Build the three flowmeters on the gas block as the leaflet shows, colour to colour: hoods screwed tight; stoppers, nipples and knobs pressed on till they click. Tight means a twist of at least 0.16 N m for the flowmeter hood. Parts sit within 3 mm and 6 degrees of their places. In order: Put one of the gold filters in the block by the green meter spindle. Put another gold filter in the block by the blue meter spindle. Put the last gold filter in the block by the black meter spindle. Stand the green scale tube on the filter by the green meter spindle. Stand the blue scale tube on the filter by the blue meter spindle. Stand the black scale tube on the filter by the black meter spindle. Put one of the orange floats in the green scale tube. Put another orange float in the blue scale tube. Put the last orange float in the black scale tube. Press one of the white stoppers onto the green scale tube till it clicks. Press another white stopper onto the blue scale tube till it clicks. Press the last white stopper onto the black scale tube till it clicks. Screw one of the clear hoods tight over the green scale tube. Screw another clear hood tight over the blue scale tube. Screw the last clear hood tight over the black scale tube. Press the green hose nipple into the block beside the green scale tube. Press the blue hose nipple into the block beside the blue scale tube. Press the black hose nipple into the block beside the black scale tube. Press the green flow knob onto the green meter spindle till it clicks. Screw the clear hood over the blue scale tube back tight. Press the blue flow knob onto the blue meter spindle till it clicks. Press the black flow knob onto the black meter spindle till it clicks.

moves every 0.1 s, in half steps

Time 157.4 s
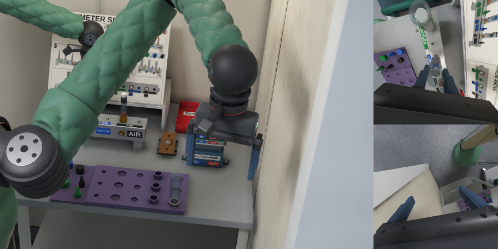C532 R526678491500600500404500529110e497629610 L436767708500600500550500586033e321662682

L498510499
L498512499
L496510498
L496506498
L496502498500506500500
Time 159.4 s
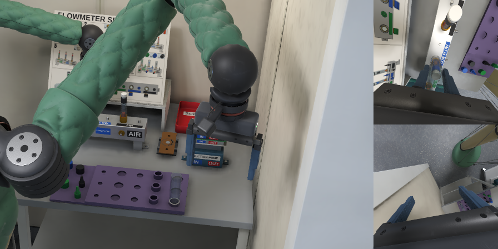C532 R526678491500600500404500529110e497629610 L437770708500600500485500401033e316680686

L496498498501610503500e512522502
L496498500502610501500
L496498500502610501500e510524503
L496498500502610501500e514522503
L496498500502612501500e512518502
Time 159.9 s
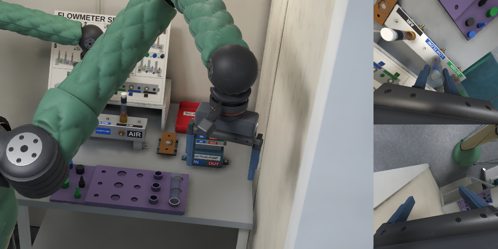C532 R526678491500600500404500529110e497629610 L437770708500600500408500462033e315684687

L497498501502610501500
L497498501502610501500e512522502
L497498501502610501500e511516501
L498498499502602501500
L498498499502568501500
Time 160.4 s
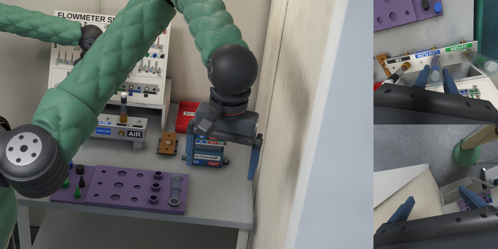C532 R526678491500600500404500529110e497629610 L436771708500600500418500557033e314687687

hold
hold
L498498499502500501500
hold
L498498499502498501511
L498498499502494501500
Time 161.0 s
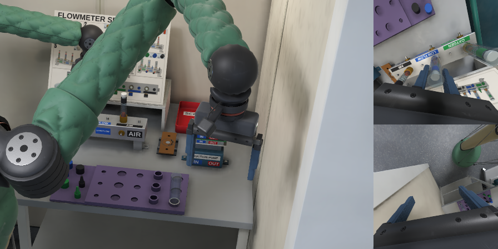C532 R526678491500600500404500529110e497629610 L436771708500600500425500566033e314688687

L498498499502484501500e516500500
L498498499500450500500
L496496498500412500500e516498500
L496496498500394500500
L496494498503390499500e514492499
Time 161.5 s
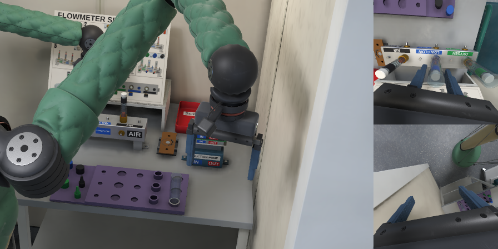C532 R526678491500600500404500529110e497629610 L437771708500600500403500525044e314686687

L496498498502390501500
L496496498500388500500e514494499
L498498499501388498500
L498496499501386498500e516498500
L497498496500384500500
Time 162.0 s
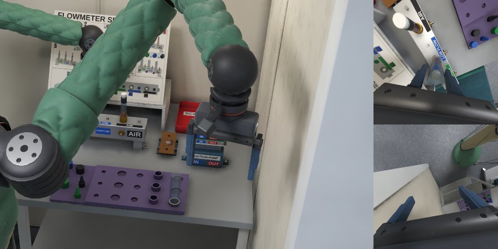C532 R526678491500600500404500529110e497629610 L437771708500600501428500431044e315682687

L496496498500384500500e519494499
L496498498500384500500
L498496499501388498500e517492498
L496496498501388498500
L496494498500388500500e522490498
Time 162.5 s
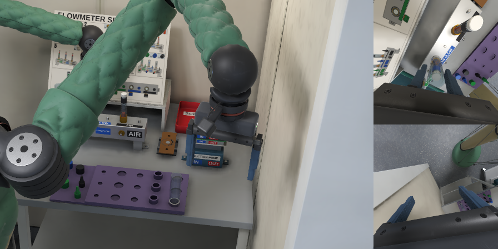C532 R526678491500600500404500529110e497629610 L436771708500600501534501406044e316678686

L497498496500384500500
L499498497501386498500e522492498
L498498499501386498500
L497494501500386500500e523488496
L496496498500384500500
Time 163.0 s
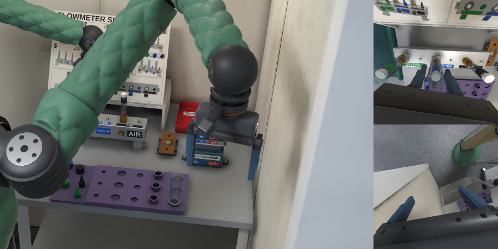C532 R526678491500600500404500529110e497629610 L437771708499600501596501474044e319673685

L496496498501386498500e521484495
L496498498501386498495
L499496497500386500500e523486495
L496496498500390500495
L496496498501418498495e523490496
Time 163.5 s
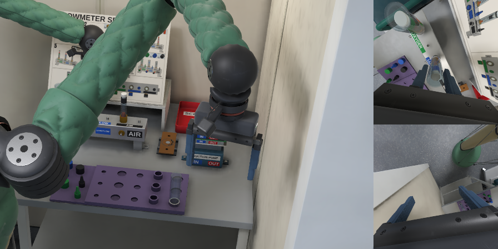C532 R526678491500600500404500529110e497629610 L437771708499600500571500571039e322666683

hold
L498496499500524500495
L496498498500576500500
L496498498500604500500e499542511
L496498498499610502500
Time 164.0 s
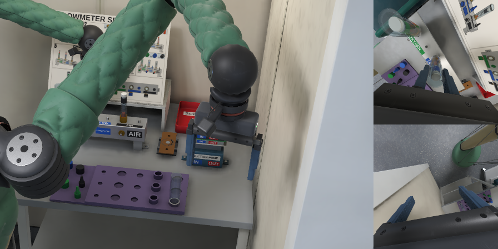C532 R526678491500600500404500529110e497629610 L436771708500600501578500563033e320668684

L498498499499610502495e507538508
L498498499499612502500
L496498498499612502500e505536507
L496498498499612502504
L496498498499610502500e506532506
